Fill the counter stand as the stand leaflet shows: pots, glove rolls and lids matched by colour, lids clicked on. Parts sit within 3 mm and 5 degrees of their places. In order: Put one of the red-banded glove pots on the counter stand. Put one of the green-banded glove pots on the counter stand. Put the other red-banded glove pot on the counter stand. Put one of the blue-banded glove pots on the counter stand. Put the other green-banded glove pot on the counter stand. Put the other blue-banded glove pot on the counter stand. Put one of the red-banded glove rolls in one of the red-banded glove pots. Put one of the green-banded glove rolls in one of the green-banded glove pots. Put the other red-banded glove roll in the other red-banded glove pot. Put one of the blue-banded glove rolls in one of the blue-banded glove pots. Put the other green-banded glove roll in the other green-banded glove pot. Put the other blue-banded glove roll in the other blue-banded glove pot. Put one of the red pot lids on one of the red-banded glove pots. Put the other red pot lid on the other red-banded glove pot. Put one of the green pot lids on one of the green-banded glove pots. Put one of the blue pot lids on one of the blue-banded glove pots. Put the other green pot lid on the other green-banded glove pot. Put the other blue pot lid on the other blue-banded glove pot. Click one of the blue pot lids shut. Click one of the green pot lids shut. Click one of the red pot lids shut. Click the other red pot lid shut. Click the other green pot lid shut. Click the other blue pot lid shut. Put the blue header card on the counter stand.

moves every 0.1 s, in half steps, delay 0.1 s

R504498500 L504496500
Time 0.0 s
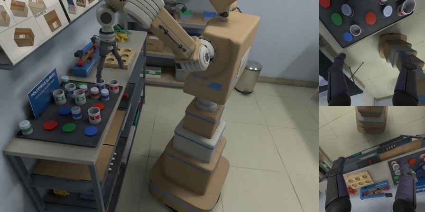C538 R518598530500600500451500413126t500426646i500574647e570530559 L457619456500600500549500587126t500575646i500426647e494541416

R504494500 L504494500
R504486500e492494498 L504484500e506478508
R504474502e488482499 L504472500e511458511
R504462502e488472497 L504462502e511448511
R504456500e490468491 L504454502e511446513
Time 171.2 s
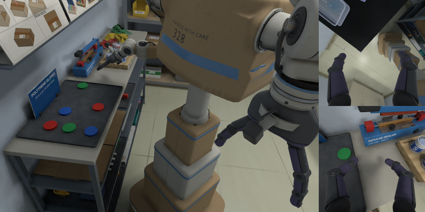C538 R429654532431565530539499592066t500458646i500541647e537610507 L548576309500600500436500577126t500575646i500426647e596490337

R463510406500466504500
R463510404500466504500
R465508404500466506500
R465510404500466504500
R463508404498466504500
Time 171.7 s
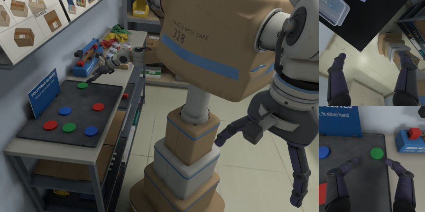C538 R418657504422562507508499600066t500458646i500541647e532613505 L548576309500600500436500577126t500575646i500426647e596491337

R463510402498468504500
R465510404498470504500
R463508404498472504500
R463508406498474504500
R465508404500474504500
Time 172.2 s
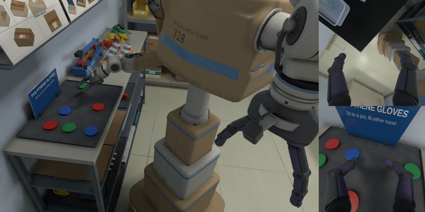C538 R408660476421559484480500598066t500458646i500541647e521617502 L548576309500600500436500577126t500575646i500426647e596491337

R465508404498476504500
R463508402498478504500
R463508404498480504500e439506471
R463510406498482504500
R465512408498484504500
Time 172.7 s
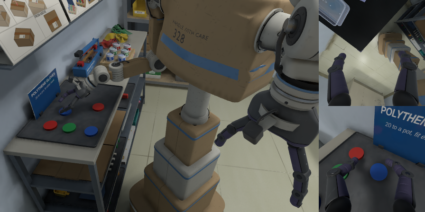C538 R397663448424555467460500592066t500458646i500541647e506620494 L548576309500600500436500577126t500575646i500426647e596491338

R474514425498488502500
R481516445498490502500
R490514469
R497510490
R500504498
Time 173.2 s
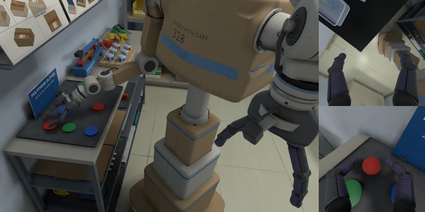C538 R391668432426553459452500588066t500458646i500541647e494619485 L548576309500600500436500577126t500575646i500426647e597490338

hold
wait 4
R500496504
hold
R502498504
hold
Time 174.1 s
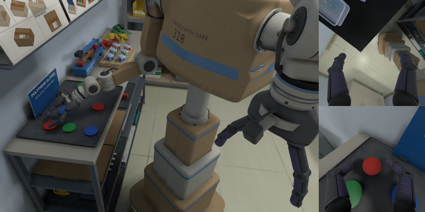C538 R391668432426553459452500588066t500458646i500541647e494619485 L548576309500600500436500577126t500575646i500426647e597490338

hold
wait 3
R500516502
R498536502
R498536502
R500526502
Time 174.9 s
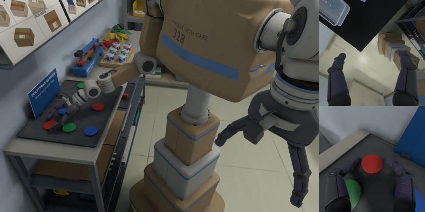C538 R391675431426553459452500588066t500458646i500541647e491618484 L548576309500600500436500577126t500575646i500426647e597490338

R502512502
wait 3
Rt500505500i500495500
hold
hold
Rt500505500i500495500
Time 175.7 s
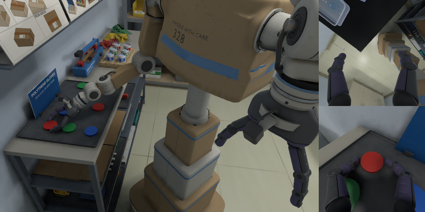C538 R391676431426553459452500588059t500462646i500538647e491618483 L548576309500600500436500577126t500575646i500426647e597490338

Rt500505500i500495500
Rt500505500
Rt500505500i500495500
Rt500506500i500495500
Rt500502499i500498499
Rt500510498i500485497
Rt500518495i500472493
Rt500525493i500464489
Ri500467489
Rt500526492i500466488
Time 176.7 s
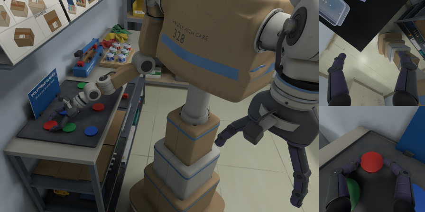C538 R391676431426553459452500588051t500466646i500534646e491618483 L548576309500600500436500577126t500575646i500426647e597490338

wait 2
R503488512
R507476524500502500500
R512470545498506500500
R518472567500510500500
R523474587500514500500
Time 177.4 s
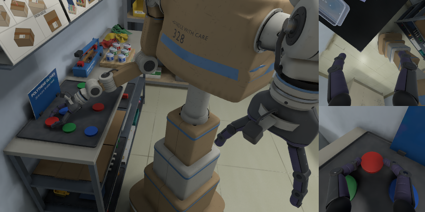C538 R393672439425554461454500589051t500467646i500534646e498620489 L548576309500600500436500577126t500575646i500426647e597490338

R527478596500516502500
R529482602500518502500e550498547
R529484602500518502500
R529486602500520500500
R529486602500522500500
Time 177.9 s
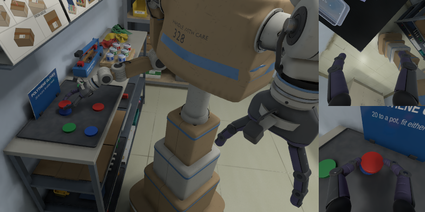C538 R400667465420554474469500595051t500467646i500534646e512619501 L548576309500600500436500577126t500575646i500426647e597490338

R529486602500524502500
R529486602500524502500
R531486602500526500500
R529486600500526500500
R529486600500528500500
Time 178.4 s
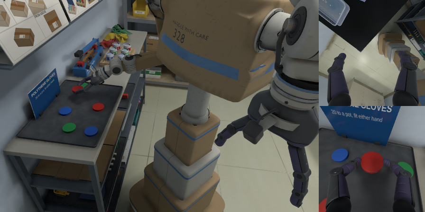C538 R408663493416554492491500600051t500467646i500534646e524615506 L548576309500600500436500577126t500575646i500426647e596490337

R529486602500530500500
R529486600500530502500
R529486600500528502500
R529486602500528500500
R529486600500530500500
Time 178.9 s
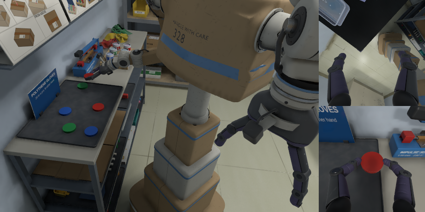C538 R416660522417553515518501598051t500467646i500534646e531612509 L548576309500600500436500577126t500575646i500426647e596490337

R527486598502528500500e509494513
R527486600502528500500e507492520
R529486602500528500500e503492520
R529486600500526500500
R527486600500524500500
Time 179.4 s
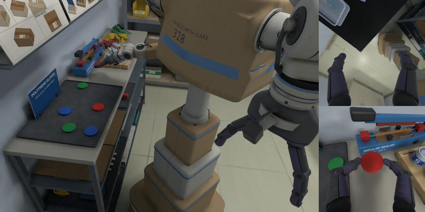C538 R424656549424553536543500590051t500467646i500534646e533610514 L548576309500600500436500577126t500575646i500426647e596491337

R529486602500524500500
R529486598500522500500
R529484600500522500500
R529486602500520500500
R529486600502518500500
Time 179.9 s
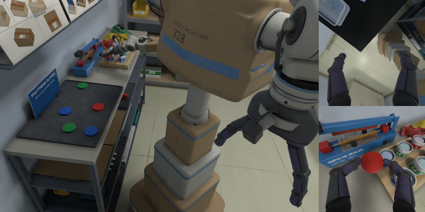C538 R431653575432553550560501580051t500467646i500534646e532608521 L548576309500600500436500577126t500575646i500426647e596491337

R529484600502516500500
R529486602500516500500e488478545
R529488600500514500500
R529492598500514498500
R526498585500512498500
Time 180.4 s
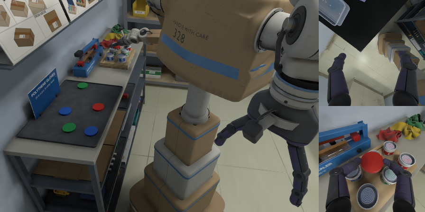C538 R438650603440553560571501570051t500467646i500534646e529603532 L548576309500600500436500577126t500575646i500426647e596491337

R521504565500508500500
R512508539
R507510516500502500500
R504506504
hold
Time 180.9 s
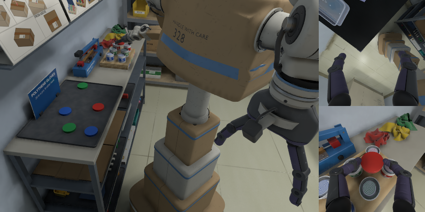C538 R443652618444553564575501566051t500467646i500534646e523601537 L548576309500600500436500577126t500575646i500426647e596491337

hold
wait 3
R502498498
hold
hold
hold
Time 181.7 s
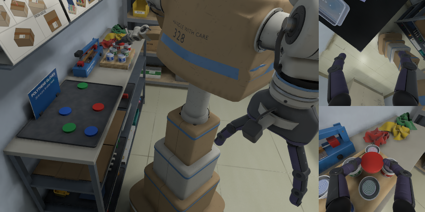C538 R443653618444553564575500566051t500467646i500534646e523601537 L548576309500600500436500577126t500575646i500426647e596491337

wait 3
R487500517
R470502536
R461506548
R464510546
R472512533
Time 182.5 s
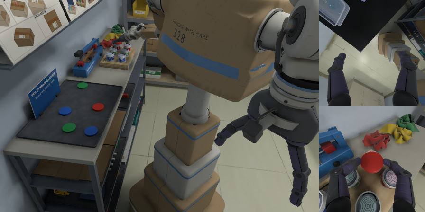C538 R436654626444553564575501566051t500467646i500534646e514599542 L548576309500600500436500577126t500575646i500426647e596491337

R485510517
R498504508
hold
hold
hold
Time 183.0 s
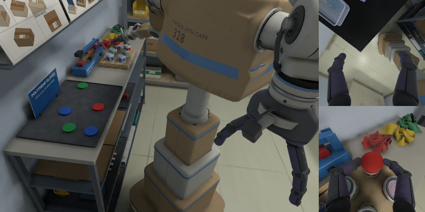C538 R433656630444553564575500566051t500467646i500534646e505598545 L548576309500600500436500577126t500575646i500426647e596491337

R500504498
R500510498
R502512498
R504512498
R504512498
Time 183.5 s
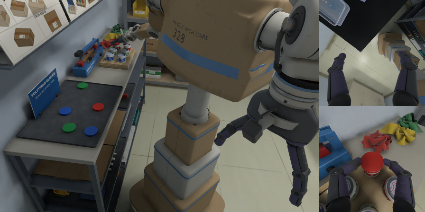C538 R433658630444552564575500566050t500467646i500534646e503598544 L548576309500600500436500577126t500575646i500426647e596490337

hold
hold
R504498500
R504484500
R502472500
R504466498e528492505
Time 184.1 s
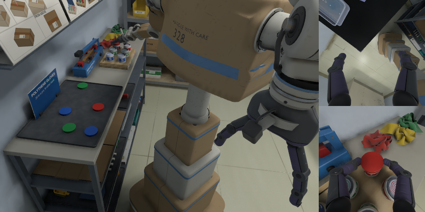C538 R433656630444553564575500566051t500467646i500534646e506598545 L548576309500600500436500577126t500575646i500426647e596491337

R517476485
R528488471
R532494466
R532496466
R530498466500500500500
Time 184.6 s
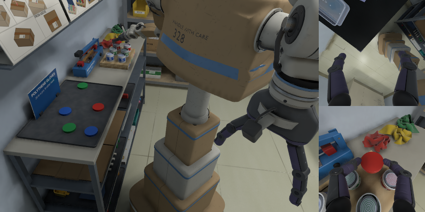C538 R437652624445554564576500565051t500467646i500534646e516599542 L548576309500600500436500577126t500575646i500426647e596491338

R528498467
R517498481
hold
hold
R502498500
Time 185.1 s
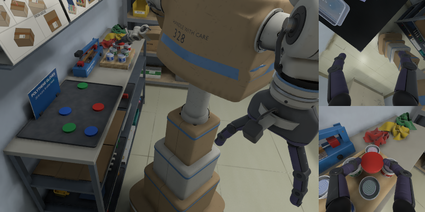C538 R443652618445554564576500565051t500467646i500534646e523601537 L548576309500600500436500577126t500575646i500426647e596491337

hold
hold
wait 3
R485500519
R470504536
R462508546
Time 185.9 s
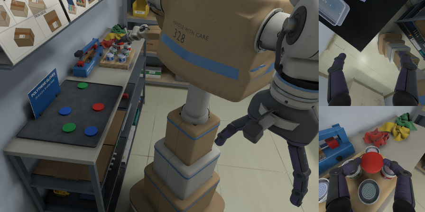C538 R439653622444553564576500566051t500467646i500534646e518600540 L548576309500600500436500577126t500575646i500426647e596491337

R464510546
R472512535
R485512519
R496506508
hold
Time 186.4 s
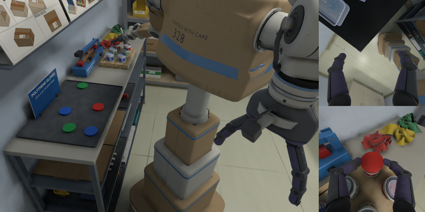C538 R433656630444553564575500566051t500467646i500534646e506598545 L548576310500600500436500577126t500575646i500426647e596491337

hold
hold
hold
R502502498
R504508498
R504510498
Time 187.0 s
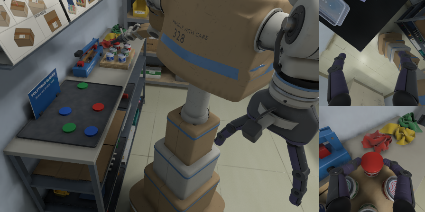C538 R433657630445554564576500565051t500467646i500534646e505598545 L548576309500600500436500577126t500575646i500426647e596491337

R502510500
R500504500
hold
hold
Rt500519495i500473493
Rt500506499i500491499
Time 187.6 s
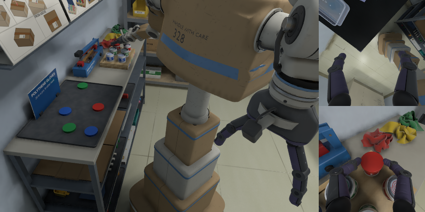C538 R433659630445553564576500565050t500467646i500534646e503598544 L548576309500600500436500577126t500575646i500426647e596491337

R504498500t500499500i500501500
Rt500497500i500503500
Rt500495500i500504500
Rt500494500i500505500
hold
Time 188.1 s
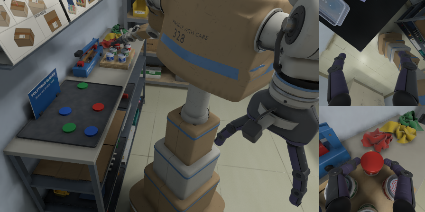C538 R433660630445554564576500565059t500462646i500538646e503598544 L548576309500600500436500577126t500575646i500426647e596491337

Ri500502500
hold
hold
R502496500
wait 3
Re504494506
hold
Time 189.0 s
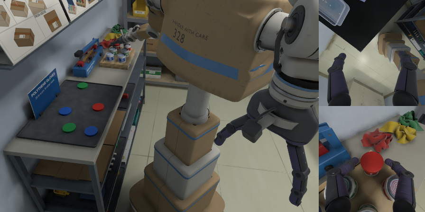C538 R433659630445554564576500565065t500459646i500540646e503598545 L548576309500600500436500577126t500575646i500426647e596491337

Rt500499500i500501500e505488510
R502488494
R503472484
R504466460500498500500
R506466432502496502500
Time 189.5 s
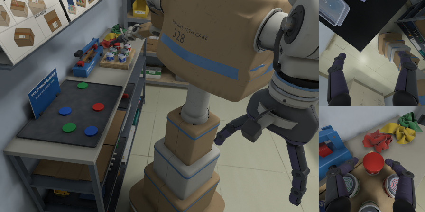C538 R433655625445554564575500566066t500458646i500541646e511597545 L548576310500600500436500577126t500575646i500426647e596491338

R505476410502494502500
R503488396502494502500
R504498392502492502500
R504504388500490502500
R502506388500490502500e543516448
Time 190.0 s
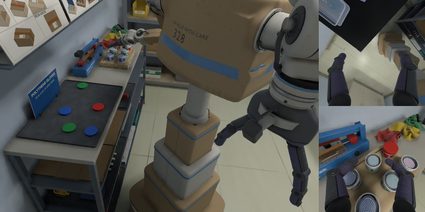C538 R434653600441552561572500570067t500458646i500541646e525602535 L548576309500600500436500577126t500575646i500426647e596491338

R502506390502488502500e537514450
R504506392502488502500e535514448
R504506390502486502500e533510450
R504506392502484502500e530504458
R504508392500482502500
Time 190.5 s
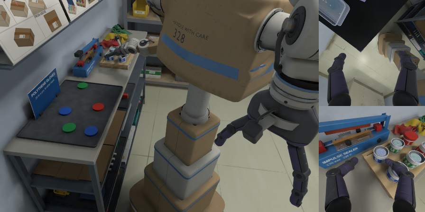C538 R435654566433551554562500578067t500458646i500541646e537606519 L548576309500600500436500577126t500575646i500426647e596490337

R503508396500480502500
R504506392502478502500e526498459
R504506394502476502500e523490489
R503506396500474502500e519484513
R503508398500472500500e515486513
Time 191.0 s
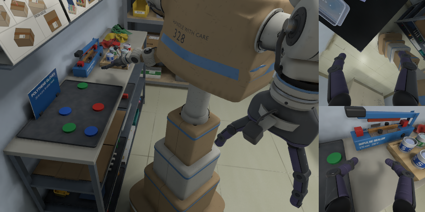C538 R435656539423550541547499588067t500458646i500541646e543606511 L548576309500600500436500577126t500575646i500426647e596491337

R504508394500468500500e509486517
R503508396498466502500e507488516
R503506396498462502500
R503506400500462502500
R503506404500462502500
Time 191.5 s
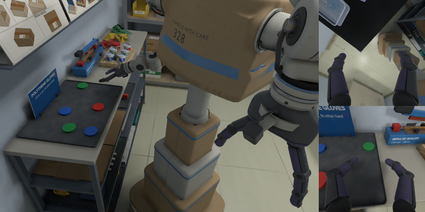C538 R436658509414549515517500599067t500458646i500541646e545603514 L548576309500600500436500577126t500575646i500426647e596491337

R503506406498460502500
R503506408498460500500
R503512406500460500500
R501516406500460502500
R500524418498466502500
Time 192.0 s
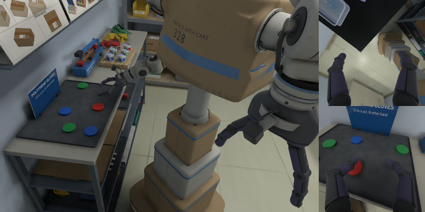C538 R437661481414548483480499598067t500458646i500541646e542603517 L548576309500600500436500577126t500575646i500426647e596491337

R501532440498476500500
R502528466498486500500
R501518486
R500508498500498498500
hold
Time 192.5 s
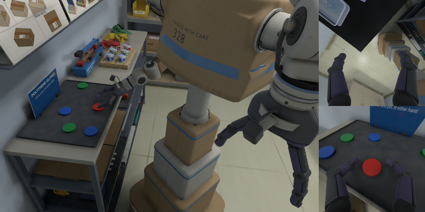C538 R437668468417547469465500594067t500458646i500541646e536607517 L548576309500600500436500577126t500575646i500426647e596491337

hold
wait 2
R500500504
R500500506
hold
hold
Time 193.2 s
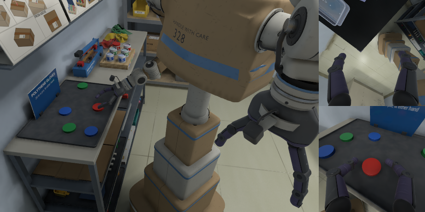C538 R437668469418548469465500594067t500458646i500541646e535607518 L548576309500600500436500577126t500575646i500426647e596491337

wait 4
R500518500
R498538500
R498536500
R500526502
R502514502
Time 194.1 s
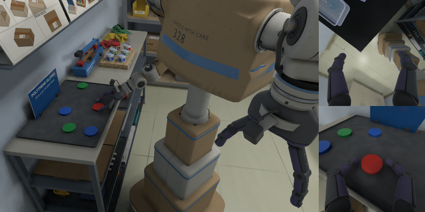C538 R436675469418548469465500594067t500458646i500541646e533609515 L548576309500600500436500577126t500575646i500426647e596491337

hold
hold
hold
Rt500505500i500495500
hold
hold
